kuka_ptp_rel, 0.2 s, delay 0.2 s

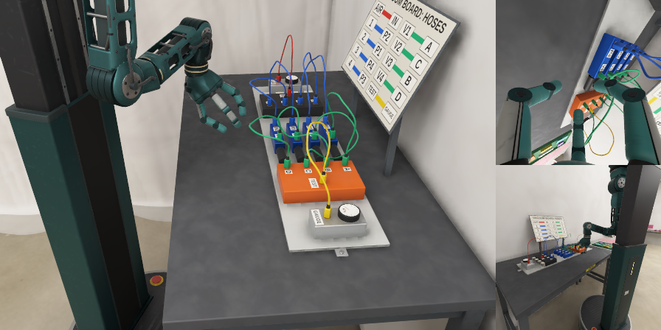R joints -76 -15 119 1 -105 69, 218 213 107, 62 8 -78, 78 10 62, 59, tips 0 -39 153, 33 19 153, -33 19 153. Torso joints 826. Base. Camera 581 -776 647, -26 80 -54, 95 31 0

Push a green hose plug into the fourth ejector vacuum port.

PTP_REL {A1 0.00, A2 -0.13, A3 0.14, A4 0.00, A5 0.03, A6 0.00}
GRIP(69.8)
